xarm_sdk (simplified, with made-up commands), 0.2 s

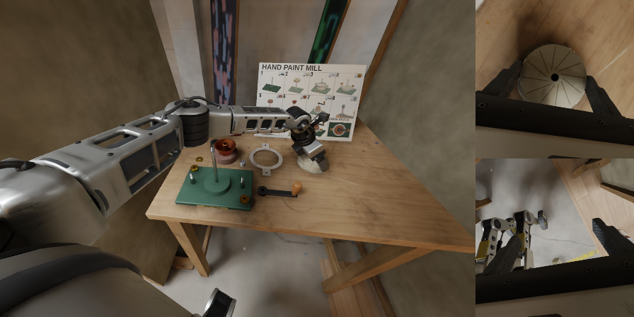R 269 -380 155, 0 0 -100, 0 -100 0, 110. L 622 -37 24, 36 -45 -82, -77 -64 1, 95. Base. Head 25 42. Camera 116 35 411, 67 31 -67, 42 -91 0
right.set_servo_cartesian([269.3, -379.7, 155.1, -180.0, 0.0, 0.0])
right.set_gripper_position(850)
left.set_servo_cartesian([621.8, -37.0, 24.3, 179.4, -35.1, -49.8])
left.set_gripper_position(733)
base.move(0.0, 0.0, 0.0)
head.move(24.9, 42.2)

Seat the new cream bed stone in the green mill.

left.set_servo_cartesian([621.1, -36.8, 34.3, 179.7, -35.2, -50.3])
left.set_gripper_position(641)
